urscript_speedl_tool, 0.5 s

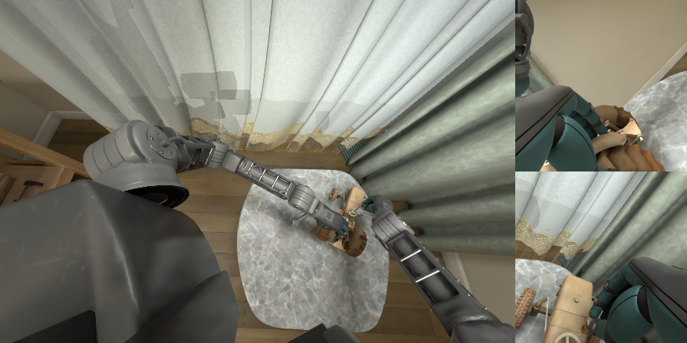R 434 697 117, 0 100 3, 67 -2 74, 0, tips 17 39 123, 23 54 124, 7 55 125, -10 43 56. L 294 722 37, 33 93 -18, -82 38 42, 44, tips 15 -15 124, 21 -73 126, 4 -76 125, -12 -74 122. Base. Camera 1372, 0 93 36, 100 0 0

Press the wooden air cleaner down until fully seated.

speedl(in_tool([-0.002, 0.001, -0.001, 0.05, 0.06, 0.01]), a=5) # right
rq_move(255) # right
set_thumb([0.000, 0.000, 0.000]) # right
set_index([0.000, 0.000, 0.000]) # right
set_middle([0.000, 0.000, 0.000]) # right
set_ring([0.000, 0.000, 0.000]) # right
speedl(in_tool([0.000, 0.000, 0.000, 0.00, 0.00, 0.00]), a=5) # left
rq_move(177) # left
set_thumb([0.000, 0.000, 0.000]) # left
set_index([0.000, 0.000, 0.000]) # left
set_middle([0.000, 0.000, 0.000]) # left
set_ring([0.000, 0.000, 0.000]) # left
set_base([0.000, 0.000, 0.000])
